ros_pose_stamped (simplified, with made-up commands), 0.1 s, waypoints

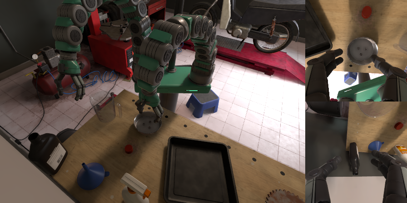R 527 -518 253, 45 -12 -88, 32 95 4, 73, tips 0 -45 146, 12 45 147, -12 45 147. L 564 -175 162, -1 1 -100, -52 -85 0, 68, tips 0 45 145, 12 -40 147, -12 -40 147. Camera 1034 -179 740, -69 3 -72, 1 100 2
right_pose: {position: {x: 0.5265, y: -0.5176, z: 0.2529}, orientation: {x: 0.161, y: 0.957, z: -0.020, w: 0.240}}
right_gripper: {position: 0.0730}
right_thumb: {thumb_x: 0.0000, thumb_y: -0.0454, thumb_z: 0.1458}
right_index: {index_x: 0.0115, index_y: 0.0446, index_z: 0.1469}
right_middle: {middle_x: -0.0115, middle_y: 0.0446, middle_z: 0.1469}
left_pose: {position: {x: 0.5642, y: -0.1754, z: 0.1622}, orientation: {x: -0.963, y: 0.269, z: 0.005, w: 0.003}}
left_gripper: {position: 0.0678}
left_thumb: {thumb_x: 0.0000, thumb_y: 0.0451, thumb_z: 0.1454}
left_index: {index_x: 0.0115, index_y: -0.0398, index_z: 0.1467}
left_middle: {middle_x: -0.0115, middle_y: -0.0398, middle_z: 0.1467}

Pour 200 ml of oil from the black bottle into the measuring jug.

right_pose: {position: {x: 0.6109, y: -0.5735, z: 0.1879}, orientation: {x: 0.092, y: 0.921, z: -0.035, w: 0.378}}
right_gripper: {position: 0.0832}
right_thumb: {thumb_x: 0.0000, thumb_y: -0.0506, thumb_z: 0.1456}
right_index: {index_x: 0.0115, index_y: 0.0502, index_z: 0.1469}
right_middle: {middle_x: -0.0115, middle_y: 0.0502, middle_z: 0.1469}
left_pose: {position: {x: 0.6333, y: -0.2562, z: 0.0622}, orientation: {x: -0.963, y: 0.269, z: 0.000, w: 0.000}}
left_gripper: {position: 0.0611}
left_thumb: {thumb_x: 0.0000, thumb_y: 0.0401, thumb_z: 0.1454}
left_index: {index_x: 0.0115, index_y: -0.0385, index_z: 0.1469}
left_middle: {middle_x: -0.0115, middle_y: -0.0385, middle_z: 0.1469}
